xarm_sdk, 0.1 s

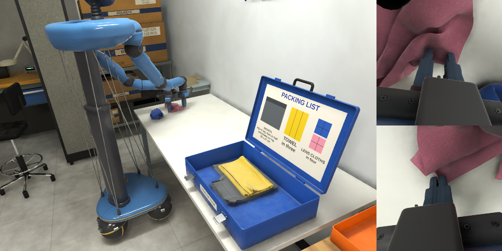R 619 -170 34, 0 1 -100, 24 97 1, 2. L 522 -83 16, 0 1 -100, -88 -47 0, 21. Base. Camera -1091 -1414 850, 73 52 -43, 55 -83 -7
right.set_servo_cartesian([619.3, -169.8, 34.4, 179.4, 0.1, 166.1])
right.set_gripper_position(17)
left.set_servo_cartesian([521.5, -82.9, 15.9, -179.8, 0.3, -62.0])
left.set_gripper_position(191)
base.move(0.0, 0.0, 0.0)

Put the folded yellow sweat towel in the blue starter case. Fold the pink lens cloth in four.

right.set_servo_cartesian([619.5, -169.8, 34.2, 179.4, 0.1, 166.1])
right.set_gripper_position(5)
left.set_servo_cartesian([520.7, -83.9, 11.6, -179.8, 0.2, -62.0])
base.move(0.0, 0.1, 0.0)
